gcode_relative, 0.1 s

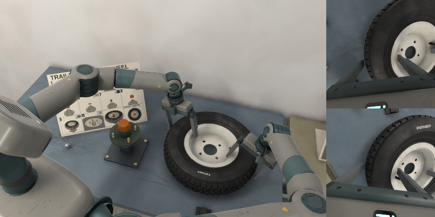R 661 -381 83, 3 26 -96, 14 95 26, 128. L 706 -84 83, -3 -25 -97, -13 -96 26, 127. Base. Camera -66 -404 1086, 61 33 -72, 49 -87 1

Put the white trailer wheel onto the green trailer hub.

T1 G91 G1 X-0.2 Y0.8 Z-5.6
T2 G91 G1 X-0.1 Y-0.9 Z-6.2
